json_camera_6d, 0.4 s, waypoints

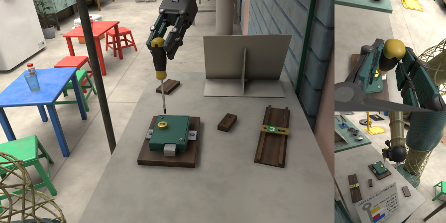R -13 -157 701, -35 87 -34, -89 -20 41, 32. Camera 1276, -8 -85 -52
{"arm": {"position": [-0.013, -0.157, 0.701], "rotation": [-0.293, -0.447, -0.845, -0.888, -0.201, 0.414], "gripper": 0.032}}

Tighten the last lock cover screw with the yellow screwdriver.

{"arm": {"position": [0.028, -0.118, 0.625], "rotation": [-0.428, -0.493, -0.757, -0.704, -0.344, 0.622], "gripper": 0.020}}
